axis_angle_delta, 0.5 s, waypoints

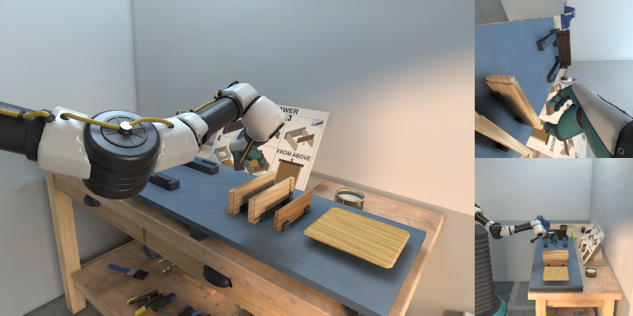R 496 -677 172, 57 -39 -72, 56 83 0, 30, tips 15 24 125, 23 70 126, 6 69 125, -10 40 66, -21 39 60. Base. Camera -324 -684 462, 94 6 -32, 8 -100 4

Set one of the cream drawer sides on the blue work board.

position: -0.5 0.1 -7.6; rotation: 0.84 0.53 -0.10 0.2; gripper: 3.0; thumb: 0.0 0.0 0.0; index: 0.0 0.0 0.0; middle: 0.0 0.0 0.0; ring: 0.0 0.0 0.0; little: 0.1 0.0 -0.1
base: 0.0 0.0 0.0
